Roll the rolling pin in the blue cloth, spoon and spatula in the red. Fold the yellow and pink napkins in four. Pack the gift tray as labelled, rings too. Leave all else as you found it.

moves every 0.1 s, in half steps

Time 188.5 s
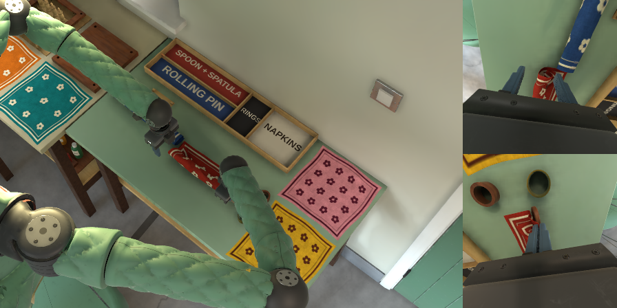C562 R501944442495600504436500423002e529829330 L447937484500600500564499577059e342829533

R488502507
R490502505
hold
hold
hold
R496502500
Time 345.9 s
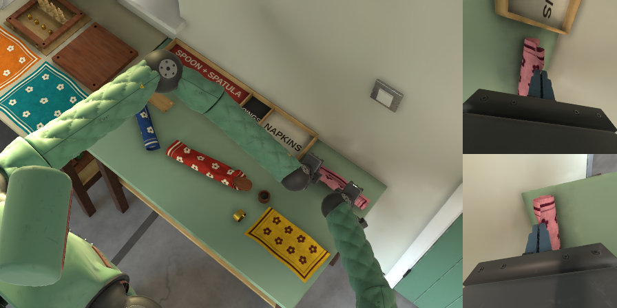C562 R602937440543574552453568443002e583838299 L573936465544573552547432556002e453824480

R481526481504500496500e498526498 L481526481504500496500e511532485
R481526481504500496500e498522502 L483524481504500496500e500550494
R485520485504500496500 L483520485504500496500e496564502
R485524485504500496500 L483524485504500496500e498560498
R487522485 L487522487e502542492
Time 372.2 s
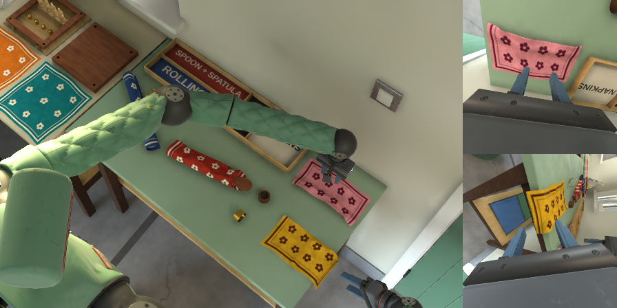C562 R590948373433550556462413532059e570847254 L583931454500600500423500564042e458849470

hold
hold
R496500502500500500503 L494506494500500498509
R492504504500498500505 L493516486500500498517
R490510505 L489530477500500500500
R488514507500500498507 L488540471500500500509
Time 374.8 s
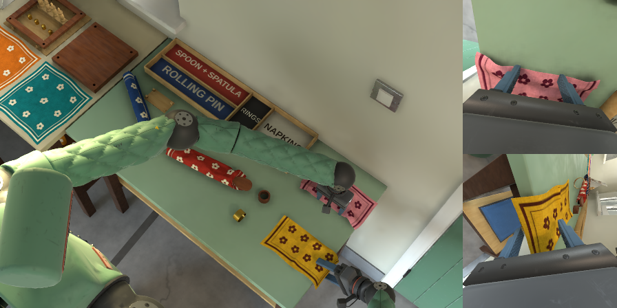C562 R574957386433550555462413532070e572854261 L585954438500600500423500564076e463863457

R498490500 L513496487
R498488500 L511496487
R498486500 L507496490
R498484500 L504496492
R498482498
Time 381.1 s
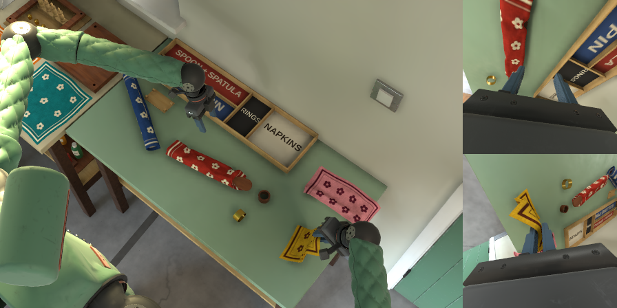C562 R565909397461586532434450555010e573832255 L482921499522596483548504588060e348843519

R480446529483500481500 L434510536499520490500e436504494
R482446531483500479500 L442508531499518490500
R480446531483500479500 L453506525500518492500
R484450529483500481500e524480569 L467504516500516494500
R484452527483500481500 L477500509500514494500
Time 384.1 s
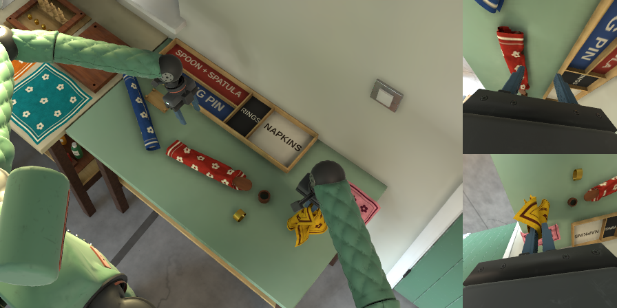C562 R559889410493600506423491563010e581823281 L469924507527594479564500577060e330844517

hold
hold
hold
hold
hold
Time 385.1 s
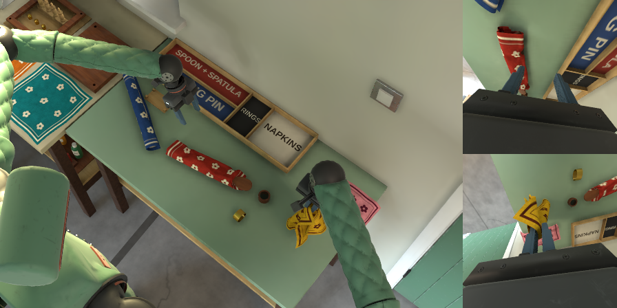C562 R559889410493600506423491563010e581823281 L469924507527594479564500577060e330844517

hold
hold
hold
hold
hold
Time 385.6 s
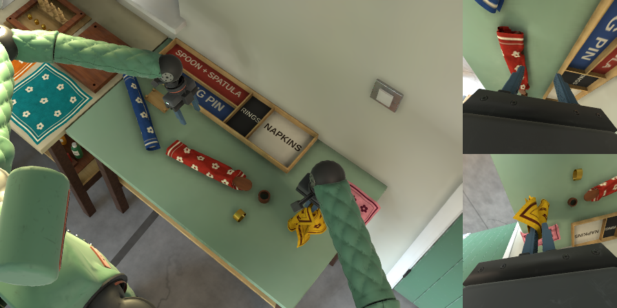C562 R559889410493600506423491563010e581823281 L469924507527594479564500577060e330844517

hold
hold
hold
hold
hold
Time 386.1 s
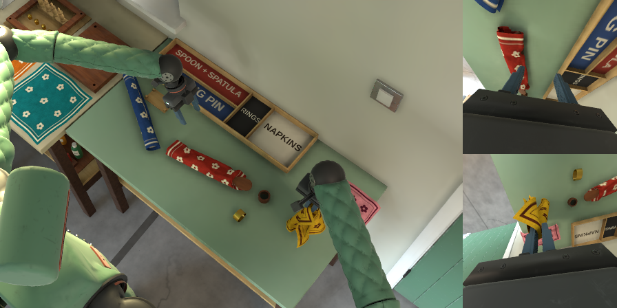C562 R559889410493600506423491563010e581823281 L469924507527594479564500577060e330844517

hold
hold
hold
Re503492516 L502496492500494498500e512496501
L505494482502488496497
L510492470504484496500
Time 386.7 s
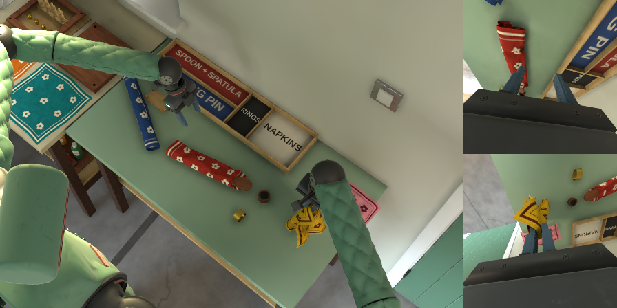C562 R559889410493600505423491563010e581822282 L470924504529594481559498581057e330843517

L514494459506480496496
R498496500 L521488447506478496500
L523488437506478496500
L528488427506478496500
L532488420506478494496e552512505
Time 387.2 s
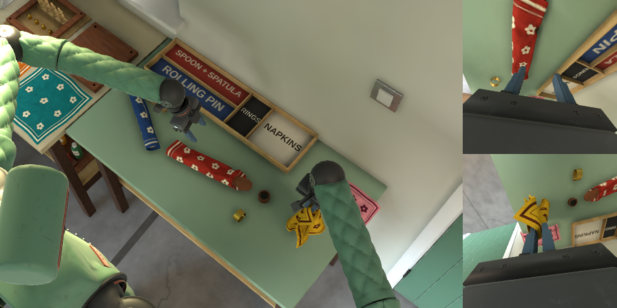C562 R559889410493600506423491563010e581822282 L477922488535594494541491591051e336845518

L535486416506476494500
L537486412506476494500
L537488412506476496500
L539490412506474496496e588526499
L541490410506474494500
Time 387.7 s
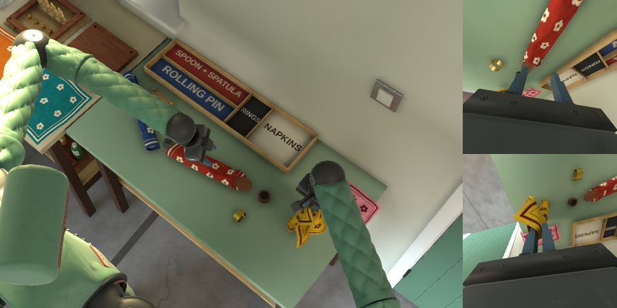C562 R559889410493600506423491563010e581822282 L488919464539592508517484597047e354850518

L541490414506474494500
L538492420506476494500
L538494426506476494497
L538496428505474490500e596538473
L540498430503474486500e590540469
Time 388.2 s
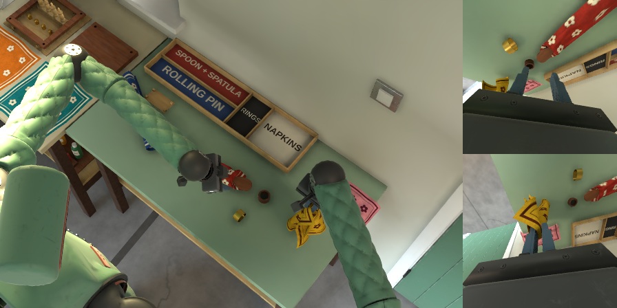C562 R559889410493600506423491563010e582822282 L500918443541588523492478597044e381860513

L540502430503472484500e586548463
L542502428503472482496e589554455
L544502424503472480500e589556449
L546504426503470480500e587558443
L546504426503470480500e588556435
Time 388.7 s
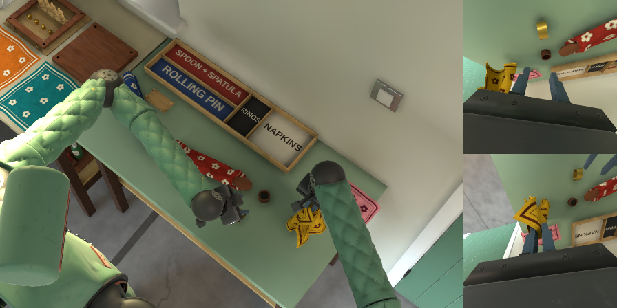C562 R559889410493600506423491563010e582822282 L514919423547580538462480590040e405874500

L546506428503472480497e584554430
L546506430501474478500e576550430
R496496500 L546508430501472478500e576548424
L545506438503472480500e570542424
L543508444503476480497e562536427
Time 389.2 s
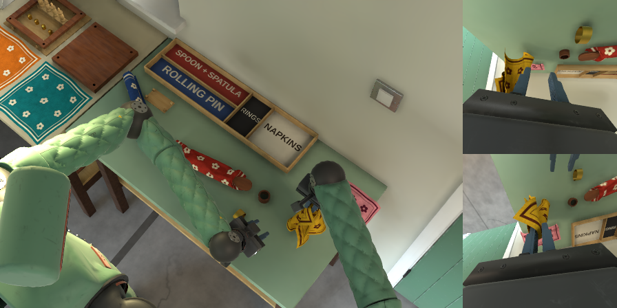C562 R559889409493600506423491563010e582822282 L527922405549570552436488576034e426887481

L543510448503478480500e556532429
L540510456503480482500e548528435
L544510462503486486500e543520442
L546516470503492488500e535514454
L549520479501494488500e530510460
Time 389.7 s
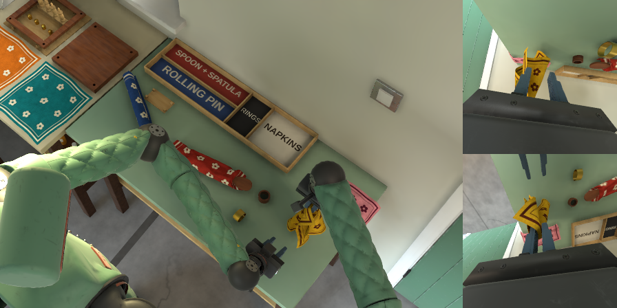C562 R559889409493600506423491563010e582822283 L540926394550561561425496566034e439894465

L547522483501496488497e526508463
L535518490503496490497
L524510493502498492500
L510504497
hold
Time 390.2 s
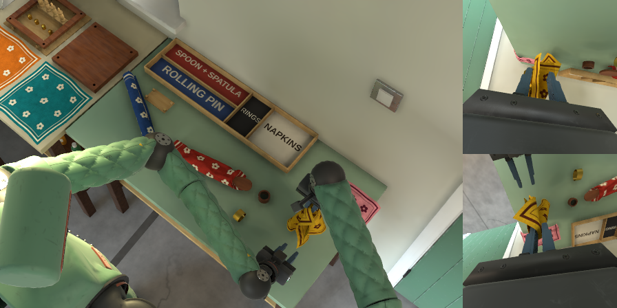C562 R559889409493600506423491563010e582822283 L548931392553557563423500564031e443896458

hold
L498496500
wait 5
L496496500
hold
hold
L502500504
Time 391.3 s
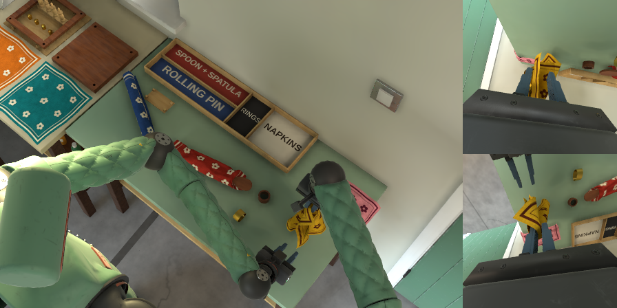C562 R559889409493600506423491563010e582822283 L548930392553557563423500564031e443896458

L508504508
L513512515
L519518521
L523520523e502498498
L525520525e504496498
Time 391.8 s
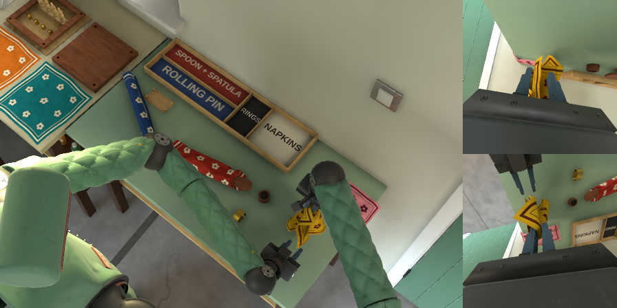C562 R559889410493600506423491563010e582822283 L553935397553557563423500564031e443896459

L525520525e504498496
L523520523e504502494
L515512515e504502494
L509508511e502502494
L504502506e502502494
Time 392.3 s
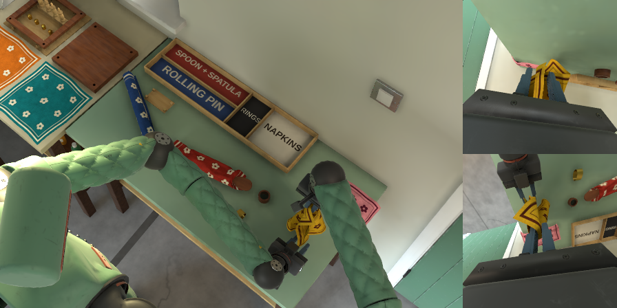C562 R559889409493600506423491563010e582822283 L558940402553557563423500564031e443896459

Le504502494
hold
L498496498500500498490
L498496500
hold
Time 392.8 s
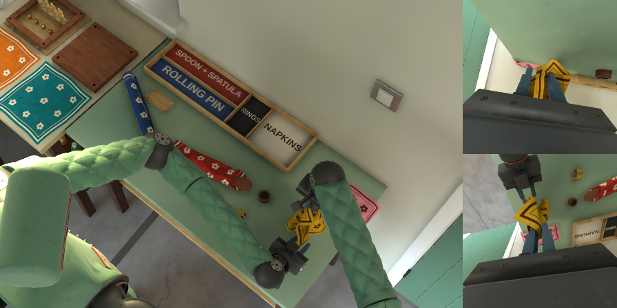C562 R559889409493600506423491563010e582822283 L559940403553557563423501564022e443896459

hold
L498498500500500500490
hold
hold
L498496500500500500495
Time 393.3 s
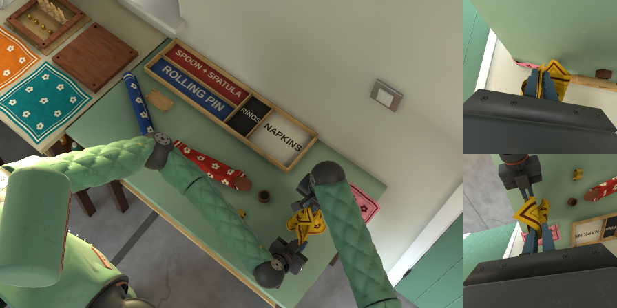C562 R559889409493600506423491563010e582822283 L559940403553557563423500564011e443896459

L498496500500500500495
L496496500500500500495
hold
hold
hold
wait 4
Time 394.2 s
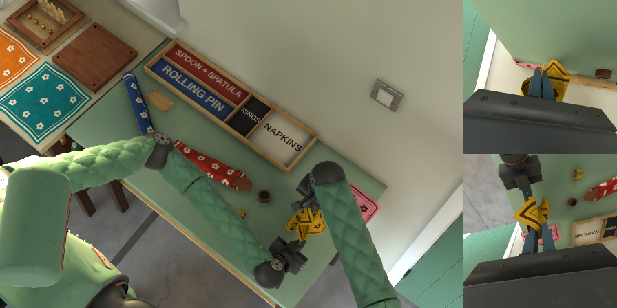C562 R559889409493600506423491563010e582822283 L559940403553557563423500564002e443896459

R500496500502504504500 L496492502504504504500
R502494498504508508500 L492488506507508510500
R508492496505510510500 L487484511509512515500
R512492497507510512500 L483478513511514515500
R516492497509510513500 L481470519511514515500e504462528
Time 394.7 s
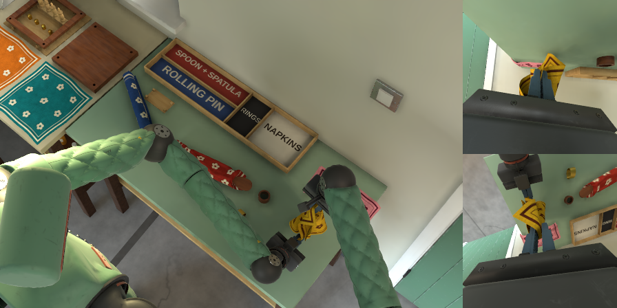C562 R562888409485598511430481568010e581823279 L556937405553558562431487571002e443891463

R518490495509512515500 L479468523513514517500e504456530
R520490495507512514500 L477464523513516519500
R522490495507512514500 L475462525513516519500
R522490497509512515500 L475462527513516519500
R522492497509514515500 L475462525515516519500
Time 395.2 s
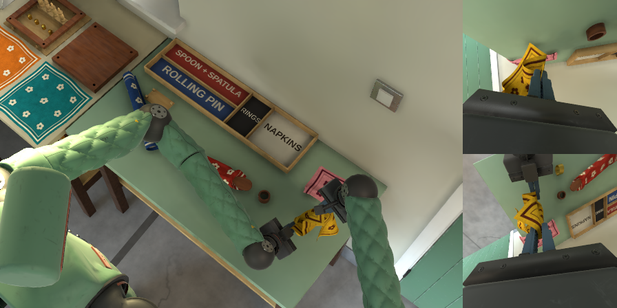C562 R568886408473594521441467574010e579824271 L550928412552559561446467578002e442879473

R520492499509512515500 L477464523513516519500e502450528
R516494499507512514500 L481464521513514519500
R516496499505512514500 L483464521511514517500
R514498501505510512500 L485466523511514517500
R514498503505510512500 L485466523511516517500
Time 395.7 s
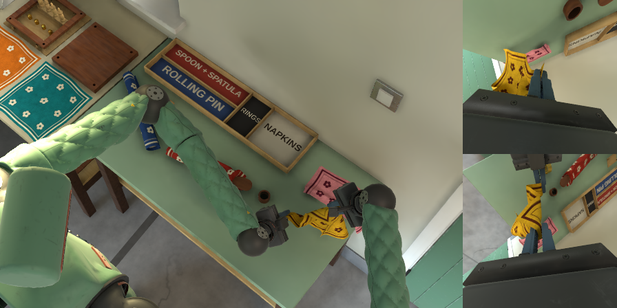C562 R574886408463588530455455577010e578826267 L546919418551561561465450579002e440866482

R512498503503510514500 L485464525511516517500
R514500503503510514500 L487464525511514517500e497450522
R514500503505510514500 L489464525511514517500e499446520
R512502503505508514500 L489464523511516517500
R512502503503508514500 L489464523511516517500
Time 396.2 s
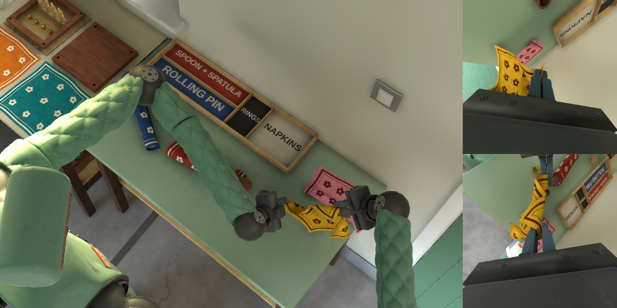C562 R578887409454581537469447579010e577828265 L543910425551562560486438577002e438852488

R512500505503510512500 L491466524511514517500
R510500505503510512500 L493468524511514517500
R508502502503510512500 L493470520511516515500
R508502502501510512500 L495472516509516515500
R506502504501508512500 L495474514509516517500
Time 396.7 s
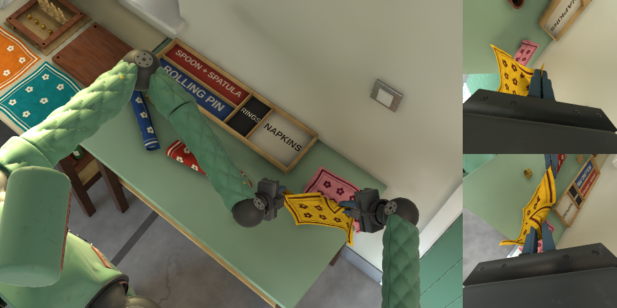C562 R581888410449574543483442580010e577830265 L542902430550564558507430571002e436840493

R506502504501506512500 L495476514511514517500e504460502
R506504504499506512500 L497476514511514515500e504458502
R506504504499508510500 L497476514509516515500
R504506506499508510500 L495476512509516515500
R504504504499506510500 L495476510511516515500
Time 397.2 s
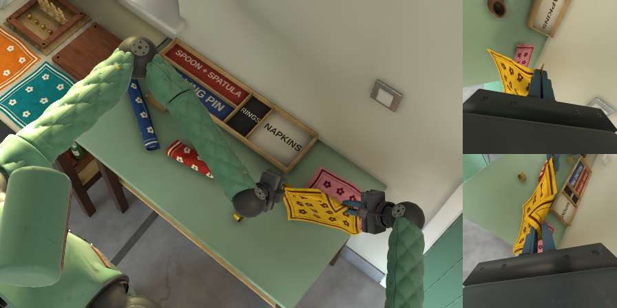C562 R584891412444569546495441581010e577832266 L541896434549566558527426562002e435828495

R502504504499506510500 L498480508511516515500
R502502502500506508500 L498484508509514515500
R500502502500506508500 L498488506507512512500
R498500500500506508500 L498490504506510508500
R498496500 L496494502504506504500
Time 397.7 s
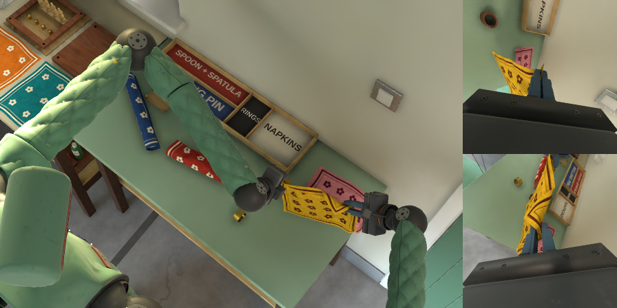C562 R585892412441564549504442581010e577833267 L542894436548567557542425552002e435820495

R498496500
hold
hold
hold
L498496498
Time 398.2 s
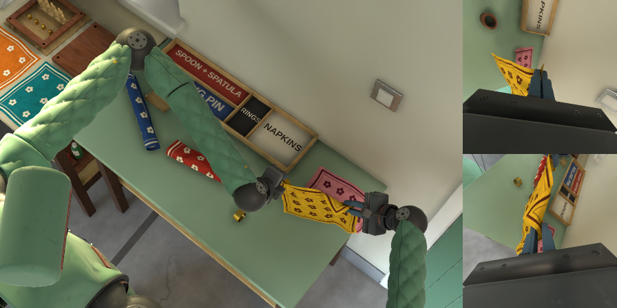C562 R585892412441564549504442581010e577833267 L541894436548567557542425551002e435820495

hold
hold
hold
hold
hold
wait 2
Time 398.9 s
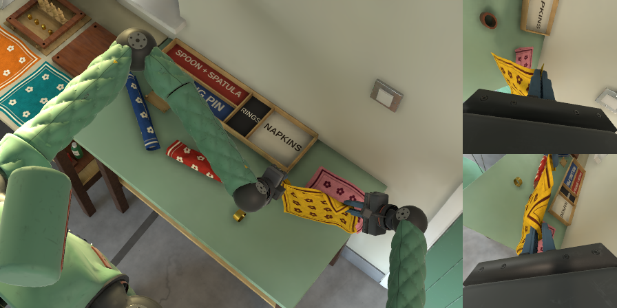C562 R585892412441564549504442581010e577833267 L542894436548567557542425552002e435820495

R498502502e507498520 L500498504
R500508504e507502522 L505500512
R502514508 L511500519
R504522508 L513502521
R502528506 L509506519
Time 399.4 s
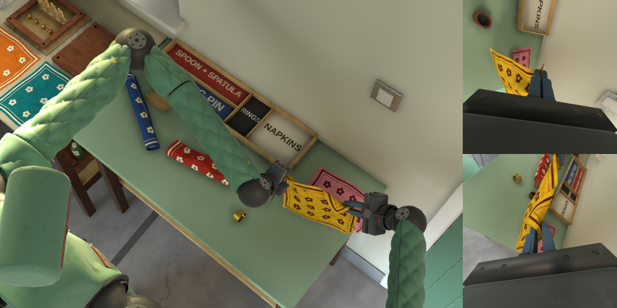C562 R586897414441564549504442581010e578834269 L544895440548567557542425552002e434820495

R500528504 L505506512
R496532498 L502510506e506508496
R492536494 L496516498
R490538491 L492524494
R487544487 L490532491
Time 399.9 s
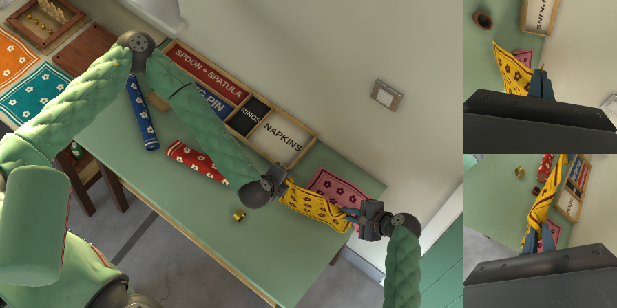C562 R585908413441564549504442581010e578837270 L545900440548567557542425551002e435823495

R487540485 L490532491
R483540483 L487534487
R483534483504496496500 L485534485e513528489
R481532481508492492500 L483532483e515526487
R479530479509490490500 L479534479e513530489
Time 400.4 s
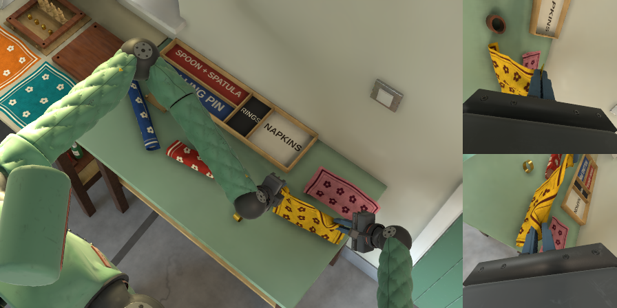C562 R581919408441564549498438579010e577840267 L542911436548566557542425551002e436829494

R479530477511488491500e500514500 L475536475e511532489
R479528475513486491500 L473536473
R475526473513486491500 L472538468
R473528473511486489500 L470538466
R473524473513486489500 L468536464
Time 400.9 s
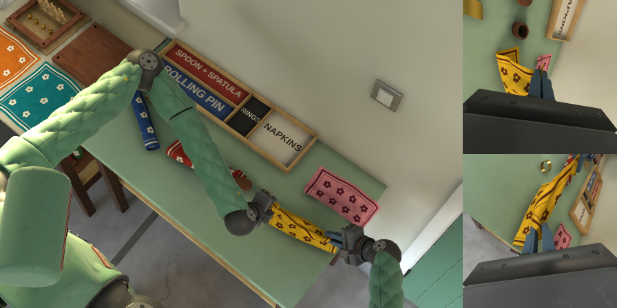C562 R575927401441564549482431570010e575842262 L535921428548566557542425551002e438837492

R474522471513486489500 L470534466e515530483
R474522471513486489500 L470536468
R473522473515484489500 L472532470500500502500
R473520473515484487500 L470534468
R474518471515484487500 L472534466498500502500
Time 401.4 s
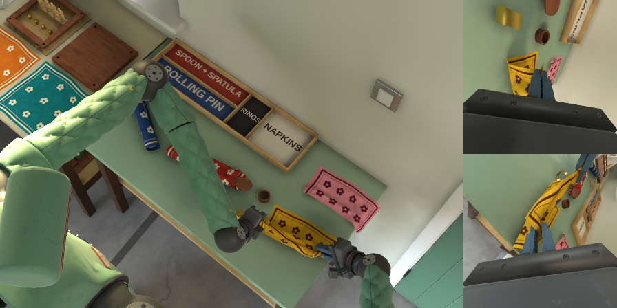C562 R568934393441564549465425556010e572843256 L527932419547567557543426552002e441845488

R472518468515482487500 L470532466498500502500e509534484
R472516470517482487500 L470530468498500502500e509530484
R472518468517482487500 L472530468498500502500e509530484
R472516468515482487500 L472530468496500502500e507532484
R474514471515484487500 L472528468e507530484
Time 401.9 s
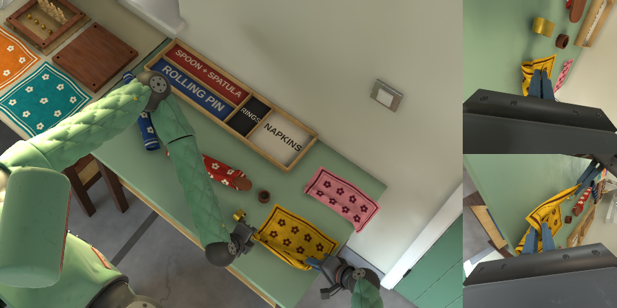C562 R561940385441564549447423537010e570842250 L520941410546570555544428554002e442853485

R475512473513486489500 L473522473498500502500e507526484
R475510475511486491500 L475520473e507524486
R477508475508490492500 L475518473
R477506477506494494500 L475514475
R477504477504496496500 L477512477
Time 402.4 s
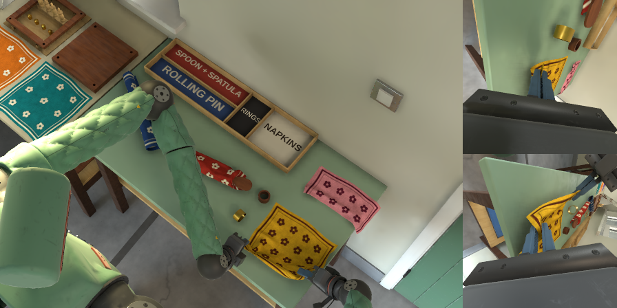C562 R555943378441564549439425525010e567841245 L514946403546570555545429554002e444860481

R479504477504496496500 L479512477
R485504483504496496500 L483510483
R489506489 L489508489
R496514500496504504500 L494508496
R504520506490510507500 L498508502
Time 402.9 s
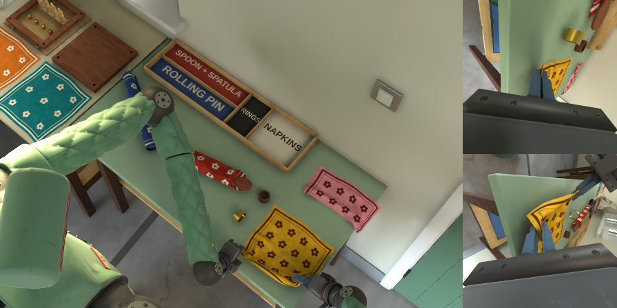C562 R553946375441564549439425525010e566841243 L511950400546570555545429554002e444864479

R505520510487512509500 L500506504
R506518508489512509500 L500504504
R502510504494508506500 Le504496498
hold
hold
